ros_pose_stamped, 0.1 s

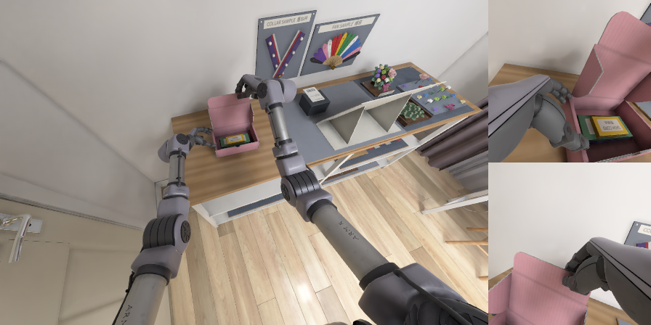R 793 -187 1021, 36 45 -82, 91 2 41, 0, tips 15 41 124, 21 55 126, 5 52 124, -11 40 63, -27 38 57. L 741 -23 852, -1 -80 -60, -100 -2 6, 79, tips 18 1 124, 25 -94 125, 5 -92 125, -11 -40 66, -27 -38 60. Base. Camera 223 -21 1486, 47 -15 -87, -32 -95 0
right_pose: {position: {x: 0.7928, y: -0.1869, z: 1.0209}, orientation: {x: -0.631, y: -0.715, z: -0.301, w: 0.015}}
right_gripper: {position: 0.0000}
right_thumb: {thumb_x: 0.0153, thumb_y: 0.0409, thumb_z: 0.1237}
right_index: {index_x: 0.0211, index_y: 0.0554, index_z: 0.1258}
right_middle: {middle_x: 0.0050, middle_y: 0.0518, middle_z: 0.1243}
right_ring: {ring_x: -0.0114, ring_y: 0.0401, ring_z: 0.0632}
right_little: {little_x: -0.0271, little_y: 0.0376, little_z: 0.0574}
left_pose: {position: {x: 0.7406, y: -0.0234, z: 0.8518}, orientation: {x: 0.648, y: -0.615, z: 0.303, w: 0.331}}
left_gripper: {position: 0.0786}
left_thumb: {thumb_x: 0.0183, thumb_y: 0.0008, thumb_z: 0.1244}
left_index: {index_x: 0.0248, index_y: -0.0935, index_z: 0.1254}
left_middle: {middle_x: 0.0050, middle_y: -0.0920, middle_z: 0.1253}
left_ring: {ring_x: -0.0113, ring_y: -0.0400, ring_z: 0.0659}
left_little: {little_x: -0.0271, little_y: -0.0379, little_z: 0.0595}
base: {forward: 0.0000, left: 0.0000, turn_left: 0.000}

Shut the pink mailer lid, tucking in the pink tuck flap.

right_pose: {position: {x: 0.7830, y: -0.1863, z: 1.0187}, orientation: {x: -0.612, y: -0.713, z: -0.341, w: -0.027}}
right_gripper: {position: 0.0005}
right_thumb: {thumb_x: 0.0181, thumb_y: 0.0636, thumb_z: 0.1138}
right_index: {index_x: 0.0202, index_y: 0.0412, index_z: 0.1201}
right_middle: {middle_x: 0.0050, middle_y: 0.0434, middle_z: 0.1195}
right_ring: {ring_x: -0.0114, ring_y: 0.0401, ring_z: 0.0609}
right_little: {little_x: -0.0270, little_y: 0.0376, little_z: 0.0561}
left_pose: {position: {x: 0.7346, y: -0.0223, z: 0.8347}, orientation: {x: 0.656, y: -0.613, z: 0.289, w: 0.332}}
left_gripper: {position: 0.0693}
left_thumb: {thumb_x: 0.0063, thumb_y: -0.0112, thumb_z: 0.1244}
left_index: {index_x: 0.0263, index_y: -0.1064, index_z: 0.1227}
left_middle: {middle_x: 0.0050, middle_y: -0.0922, middle_z: 0.1253}
left_ring: {ring_x: -0.0115, ring_y: -0.0400, ring_z: 0.0658}
left_little: {little_x: -0.0271, little_y: -0.0378, little_z: 0.0596}
base: {forward: 0.0001, left: 0.0000, turn_left: 0.000}
